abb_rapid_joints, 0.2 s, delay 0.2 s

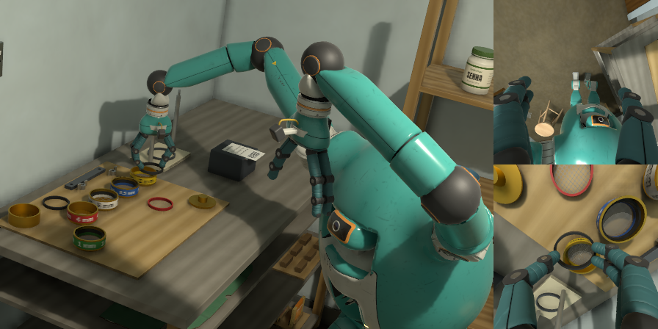R joints 69 127 -87 86 126 -62 -20, 268 -693 882, -1 -1 -100, 98 -20 -1, 47, tips 0 -32 146, 12 31 146, -12 31 146. L joints 140 60 -67 90 -57 115 -18, 423 120 1205, 0 0 -100, 0 -100 0, 126, tips 0 75 145, 12 -74 147, -12 -74 147. Torso joints 410. Base. Camera 1266 1095 1774, -55 -74 -39, -83 54 15
T_ROB_R: MoveAbsJ [69.0,126.7,-86.8,86.1,125.5,-61.6,-19.7], vmax, fine, tool0;
T_ROB_R: g_MoveTo 46.8;
T_ROB_R: Set_thumb [0.0,-32.5,145.5];
T_ROB_R: Set_index [11.5,31.4,146.2];
T_ROB_R: Set_middle [-11.5,31.3,146.4];
T_ROB_L: MoveAbsJ [140.2,60.0,-66.6,89.9,-56.9,115.1,-18.3], vmax, fine, tool0;
T_ROB_L: g_MoveTo 126.1;
T_ROB_L: Set_thumb [0.0,75.1,145.4];
T_ROB_L: Set_index [11.5,-74.0,146.6];
T_ROB_L: Set_middle [-11.5,-74.0,146.6];
Set_torso [410.0];
Set_base [0.0,0.0,0.0];

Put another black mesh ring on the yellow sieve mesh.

T_ROB_R: MoveAbsJ [69.0,122.1,-88.7,76.4,127.9,-62.9,-25.4], vmax, fine, tool0;
T_ROB_R: g_MoveTo 32.1;
T_ROB_R: Set_thumb [0.0,-26.6,144.5];
T_ROB_R: Set_index [11.5,26.9,145.5];
T_ROB_R: Set_middle [-11.5,26.9,145.7];
Set_base [0.0,0.1,0.0];
